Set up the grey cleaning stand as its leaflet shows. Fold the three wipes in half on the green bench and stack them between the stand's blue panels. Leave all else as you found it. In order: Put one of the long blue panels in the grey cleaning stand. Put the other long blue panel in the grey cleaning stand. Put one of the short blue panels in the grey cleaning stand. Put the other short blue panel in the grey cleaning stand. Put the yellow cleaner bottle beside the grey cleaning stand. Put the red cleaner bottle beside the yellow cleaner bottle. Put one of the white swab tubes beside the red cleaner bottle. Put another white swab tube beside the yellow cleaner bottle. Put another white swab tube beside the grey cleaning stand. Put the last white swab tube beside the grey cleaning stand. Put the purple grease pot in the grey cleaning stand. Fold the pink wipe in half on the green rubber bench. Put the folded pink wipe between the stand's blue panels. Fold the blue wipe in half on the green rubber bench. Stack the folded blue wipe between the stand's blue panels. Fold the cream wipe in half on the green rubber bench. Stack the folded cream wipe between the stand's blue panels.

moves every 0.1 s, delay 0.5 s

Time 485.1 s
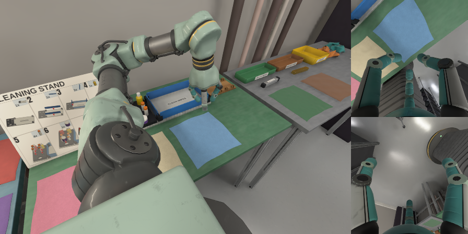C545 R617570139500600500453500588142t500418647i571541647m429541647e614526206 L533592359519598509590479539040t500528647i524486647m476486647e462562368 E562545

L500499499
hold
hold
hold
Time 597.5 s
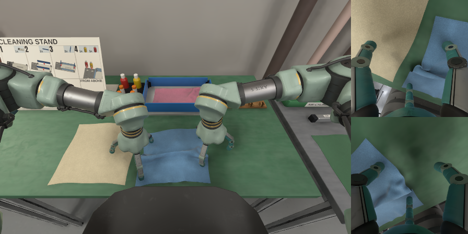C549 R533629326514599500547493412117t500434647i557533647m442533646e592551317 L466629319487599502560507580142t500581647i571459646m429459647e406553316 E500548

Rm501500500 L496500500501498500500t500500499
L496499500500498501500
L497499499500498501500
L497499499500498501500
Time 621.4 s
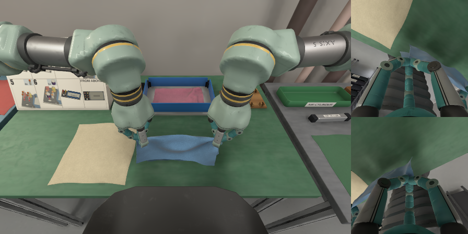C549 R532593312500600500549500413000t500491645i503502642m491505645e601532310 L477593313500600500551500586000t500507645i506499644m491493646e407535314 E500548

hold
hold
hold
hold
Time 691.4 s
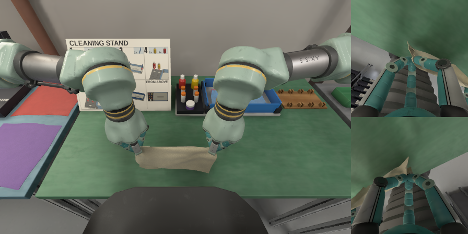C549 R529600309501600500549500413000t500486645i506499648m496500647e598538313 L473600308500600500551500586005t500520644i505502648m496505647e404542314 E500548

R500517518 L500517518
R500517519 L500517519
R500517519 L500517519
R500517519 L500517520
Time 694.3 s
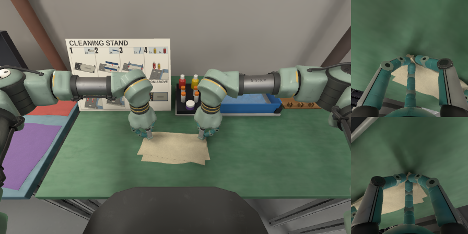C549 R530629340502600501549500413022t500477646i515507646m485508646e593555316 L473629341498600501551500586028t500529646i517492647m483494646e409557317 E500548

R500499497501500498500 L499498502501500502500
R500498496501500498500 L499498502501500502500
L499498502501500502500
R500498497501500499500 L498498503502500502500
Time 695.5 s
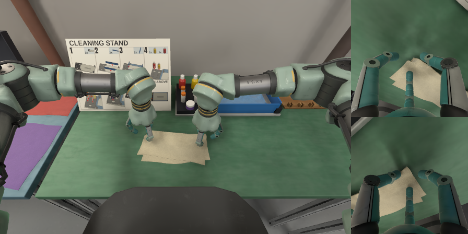C549 R530629338508600505549500413044t500470646i526515647m474515647e591553318 L471629345492600505550500586052t500534647i529483647m471483647e412555318 E500548

R500501499 L500501499
R500500500 L500500497
R500500501 L501500495
R501500503 L501500494
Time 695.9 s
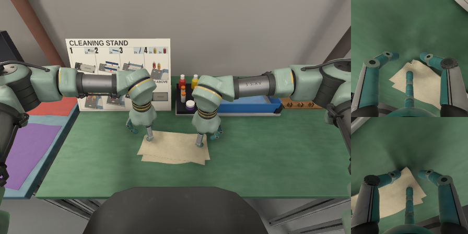C549 R530630338509599506549501413044t500470646i526515647m474515647e590553318 L471630345491599505550500586052t500534647i529483647m471483647e412556318 E500548

R501499504 L501499493m499499500
R502499505 L501499492
R502499505m500499500 L502499491m498498501
R502499505500500500500 L502499490m498498501
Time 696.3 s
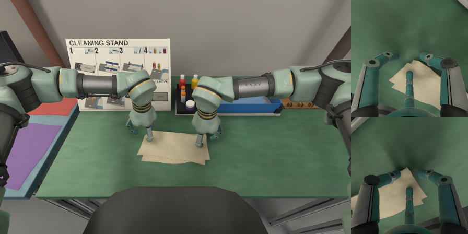C549 R530631338508599506549501413044t500470646i526515647m474515647e590554318 L471631345491599505550500586051t500534647i529483647m471484646e412556318 E500548

R502499505 L502499490m498497501
R502499505m501499500 L502499491
R502499504 L501499492m497498501
R501499503 L501499492
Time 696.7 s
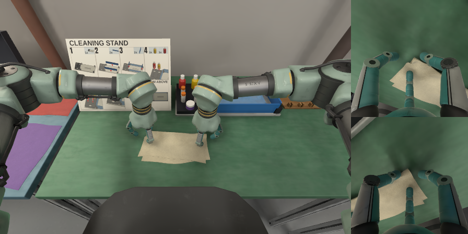C549 R530631340508600505549500413044t500470646i526515647m474516647e590554318 L472631343491599505550500586051t500534647i529483647m472484646e412556318 E500548

R501499503 L501499493
R501497502 L501497495
R501493500 L500494498
R500488499 L500489499
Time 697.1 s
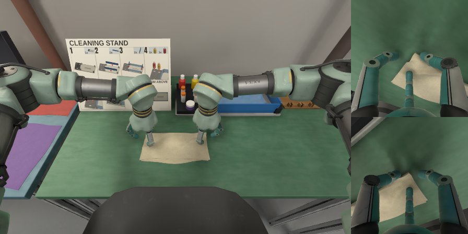C549 R531631342508600505549500413044t500470646i526515647m474515647e590554318 L472631339491599506550500586052t500534647i529483647m471483647e411556318 E500548

R500484498 L500484499m500500499
R500482499 L500481499
R500481499 L500480499m501501500
R500483499 L500483499m501501500
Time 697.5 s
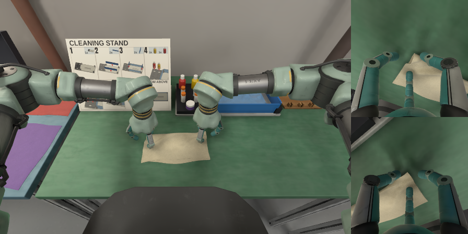C549 R531630343508600505549500413043t500470646i526515647m474515647e590553318 L473630338491599505550500586053t500534647i529483647m470482647e411556318 E500548

R500487499 L500487499
R500493499 L500493499
hold
hold
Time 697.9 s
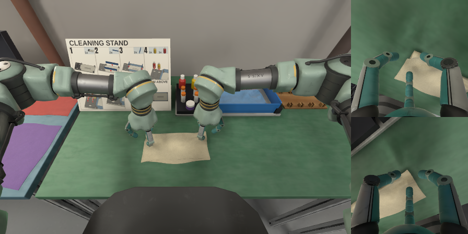C549 R531624343508599505549501413043t500470646i526515647m475515647e591549317 L473624338491599506550500586053t500534647i529483647m470482646e411552318 E500548

hold
R500502502499500500500 L501501503499500500500t500497499i498501499m502501499
R500505505497500500500 L501504508497500500500t500492498i491505498m508505498
R500510508494500500500 L501508513495500500500t500498499i498501499m502501499
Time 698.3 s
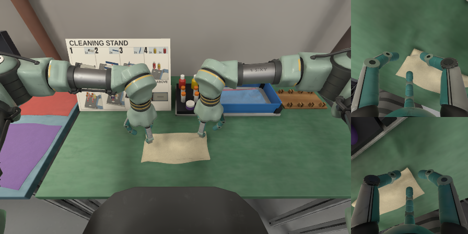C549 R531621343508600505549500413043t500470646i526515647m475515647e591547317 L473621338491599505550500586052t500534647i529483647m470483647e411550318 E500548

R499512510493500500500 L501511516494500500500t500493499i492505498m508505498
R500513508494500500500 L502513514495500500500t500502501i501499501m498499501
R500513504 L501513510496500500500t500497499i495503499m505502499
R500511501 L500511505t500502501i503498502m497498502
R500509499 L500510502
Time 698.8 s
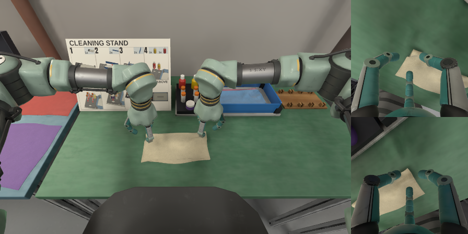C549 R531623345508600502549497413043t500470646i526515647m475515647e590549318 L473623341491600502550502586042t500529646i525486646m475486645e412551318 E500548

R500506499 L500508500t500502501i504498501
R500505499 L500507500i502499500
L500504500
R500501499 L500502499
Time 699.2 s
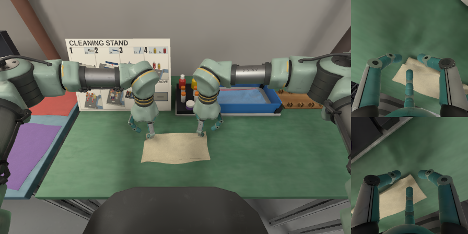C549 R531628347508600496549493413043t500470646i526515647m475515647e587552319 L473627345491600497550507586038t500528646i522487645m477487645e415554319 E500548

hold
hold
R500499499
hold
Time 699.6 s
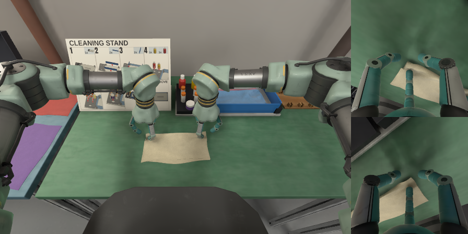C549 R531631347508600496549493413043t500470646i526515647m475515647e587554319 L473631345491600497550507586043t500530647i526485647m474485647e416556320 E500548

hold
R499499498t500505500i495497500m504498500 L501499498t500495500i496503500m505503500
R499499496 L501499497
R498499495t500505500i495497500m504498500 L502500495t500495500i496502500m505503500
R498499495t500505500i495497500m504497500 L502500495t500495500i495502500m505503500
R498500496t500505500i495497500m504497500 L502500495t500495500i495502500m505503500
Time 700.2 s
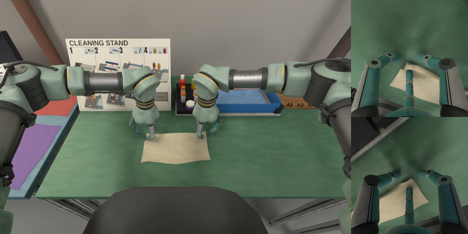C549 R531631347508600497549493413043t500470646i526515647m475515647e587554319 L473631345491600497550507586044t500530647i526485647m474485647e416556319 E500548

R498499496t500505500i495497500m504498500 L502500496t500495500i496503500m505503500
R498499496t500505500i495497499m504498500 L502499496t500495500i496503500m505503500
R498499496t500505500i495497499m504498500 L502499496t500495500i496503500m505503500
R498499495t500505500i495497500m504498500 L502499496t500495500i495502500m505503500
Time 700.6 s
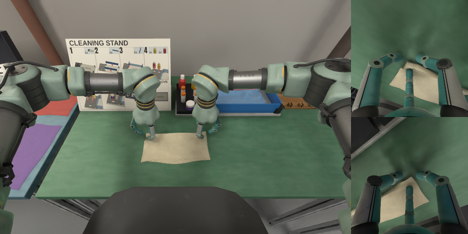C549 R530631346508600497549493413032t500476646i520512647m479512647e587554319 L474631344491600497550507586032t500524647i521488647m480488647e416556320 E500548

R498499495t500505500m504497500 L501500496t500495500i495502500m505503500
R498499495t500505500i496498500m504497500 L501500496t500495500i495503500m505503500
R498499496t500505500i495497500m504497500 L502500495t500495500i495503500m505503500
R498500495t500505500i495497500m505497500 L502500495t500494500i495503500m505504500
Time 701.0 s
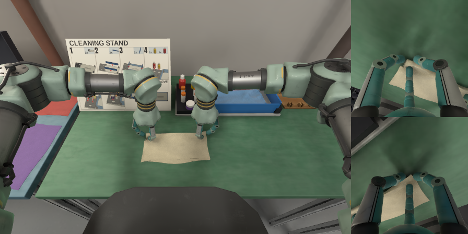C549 R530631345508600497549493413019t500483646i514508647m483510647e587554319 L475631343491600497550507586020t500517647i516491647m485491647e416557320 E500548

R498500496t500505500i495497500m505497500 L502500495t500494499i494503499m506504499
Rt500506500i494496500m505497500 Lt500493499i493503499m504503499
R499500497t500507499i493496499m506497499 Lt500497499i494503498m501501499
Rt500502499i497498498m507496499 Lt500491496i488506494m510506495
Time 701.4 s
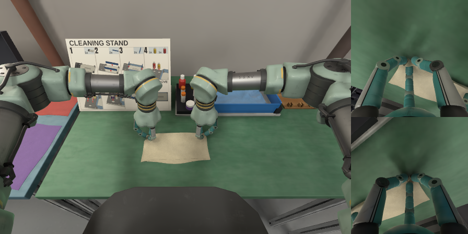C549 R529631344508600497549493413009t500488647i510506647m488507647e586554319 L475631342491600497550507586009t500513647i512494647m490493647e416557320 E500548

Rt500510495i488493493m510493494 Lt500485492i481510488m518511489
R500501498t500517491i481489487m517489488 Lt500481489i475513483m523514484
Rt500521489i475485483m522487484
Li476511484
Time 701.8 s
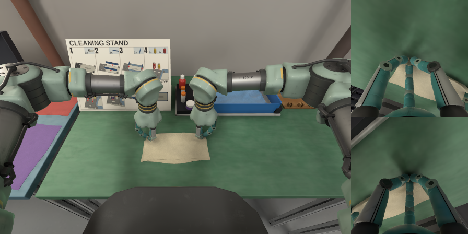C549 R528631343508600497549493413005t500490649i508505649m490506648e586554319 L476631342491600497550507586006t500510648i512494649m491494648e416557320 E500548

Rt500520489i476485483
hold
hold
R500500498 L500499498
R500498498 L500498498
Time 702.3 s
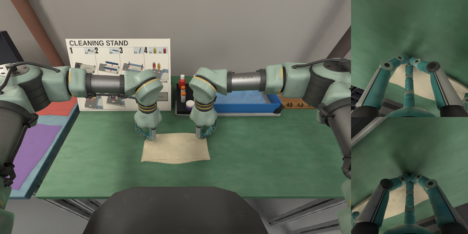C549 R528631343509600497549493413001t500491648i507505649m493506648e586554319 L476631342491600497550507586004t500509648i511497648m492494648e416557320 E500548

R500495497 L500494497
R500491497 L500491497
R501488496 L500487497m522514485
R501485496502500501500 L500485497501500499500
R500482493503500502500 L499481495503500498500
R500480490504500503500 L499480492504500498500
R500480489503500502500 L499481491504500498500
R501484490503500502500 L500484492
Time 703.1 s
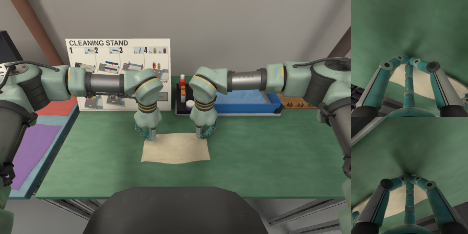C549 R528629342509600496549493413000t500491648i503506648m493505647e587552319 L476629341491600497550507586004t500509648i511497648m492494648e416555320 E500548

R500490494 L500490495501500499500
L500495497
hold
hold
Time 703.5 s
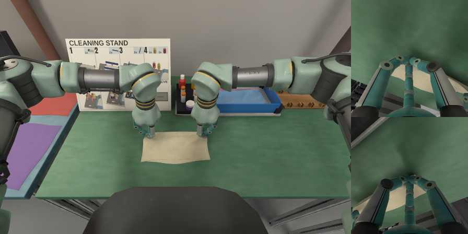C549 R528623340506600500549497413000t500491648i503506648m493505647e590549317 L476623339493600500551503586004t500509648i511497648m492494648e413552319 E500548

R500493496501500500500 L500493496501500500500
R500486492502500500500 L500486494503500499500
R500477489504500500500 L500477492505500499500
R500472488506500501500 L500471491506500499500
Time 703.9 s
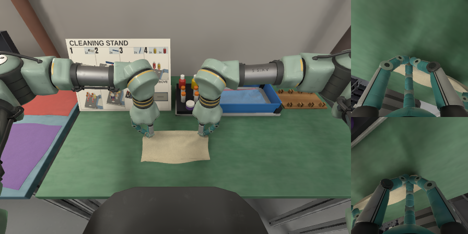C549 R528620339505600502549499413000t500491648i503506648m493505647e591548317 L476620338494600502550501586004t500509648i511497648m492494648e412550318 E500548

R500468490507500501500 L500467492506500499500
R500467493507500501500 L500466495507500499500
R500467497507500501500 L500467499507500499500
R500468501508500502500 L500468502508500498500
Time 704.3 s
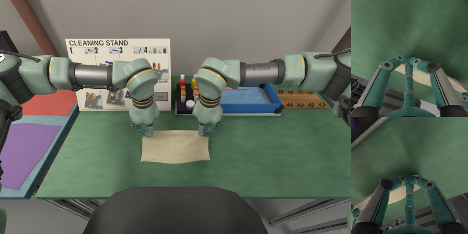C549 R528618337505600503549501413000t500491648i503506648m493505647e592545316 L476618337495600504551499586004t500509648i511497648m492494648e411548317 E500548

R501468506508500502500 L500468507509501498500
R501469510509499502500 L500470510509501498500
R500473511507499502500 L500474511507501498500
R500480510506500501500 L500480509506500499500
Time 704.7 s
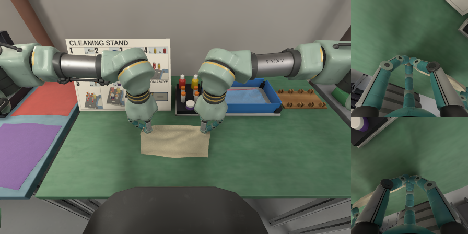C549 R528607335504599512549509413000t500491648i503506648m493505647e595538315 L476607335496599512551492586004t500509648i511497648m492494648e409541316 E500548

R500488506 L500488506
R500494502502500500500 L500494502502500500500
R500498500
hold
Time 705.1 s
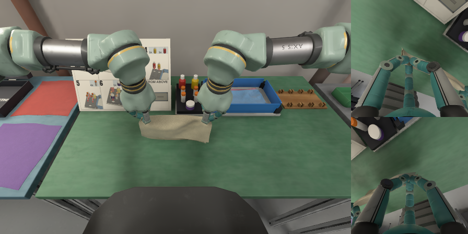C549 R528595338501597523549520415000t500491648i503506648m493505647e597532312 L476595339499597523551480584004t500509648i511498647m492494648e407534314 E500548

hold
hold
hold
hold
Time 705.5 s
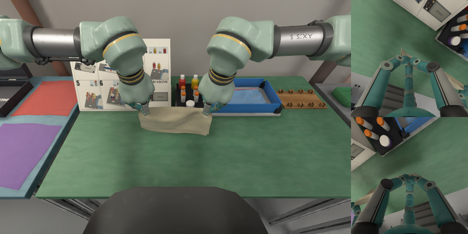C549 R528592340500597526549522416000t500491648i503506648m493505647e597530311 L476592341500597526551478583004t500509648i511498647m492494648e407533313 E500548

hold
L500499499
hold
hold
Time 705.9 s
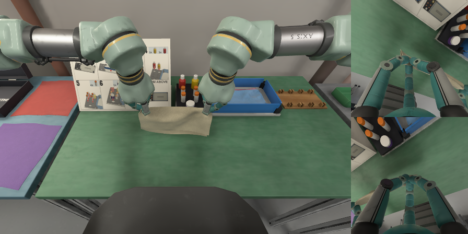C549 R528592340500597526549523416000t500491648i503506648m493505647e597530311 L476592341500597526551478583004t500509648i511498647m492494648e407533313 E500548

hold
hold
hold
hold
